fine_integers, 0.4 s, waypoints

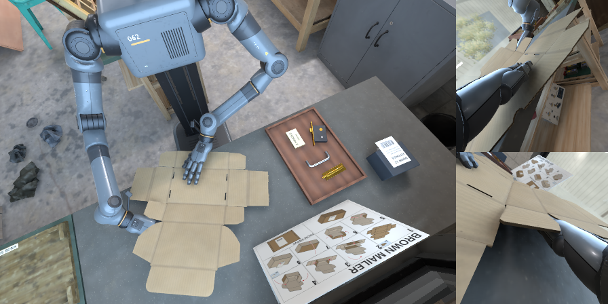R 621 -247 767, 20 22 -96, 61 73 29, 27, tips 58 103 74, 33 142 96, 6 152 102, -22 144 97. L 409 -24 761, 29 -13 -95, -71 63 -31, 32, tips 58 -103 74, 34 -146 92, 6 -157 96, -22 -146 95. Base. Camera 770 67 1690, -38 5 -92, 30 95 -7
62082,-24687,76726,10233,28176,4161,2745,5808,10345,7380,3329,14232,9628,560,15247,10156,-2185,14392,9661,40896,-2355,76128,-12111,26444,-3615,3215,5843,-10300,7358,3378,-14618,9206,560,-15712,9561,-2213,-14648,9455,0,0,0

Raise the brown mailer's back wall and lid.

61065,-23916,80247,9265,28858,3747,2908,5914,10303,7476,3315,14426,9459,560,15268,10140,-2205,14393,9656,40757,-2209,75324,-12148,26725,-2962,1695,5819,-10344,7355,3270,-13761,10183,560,-14712,10761,-2204,-14378,9740,0,0,-3
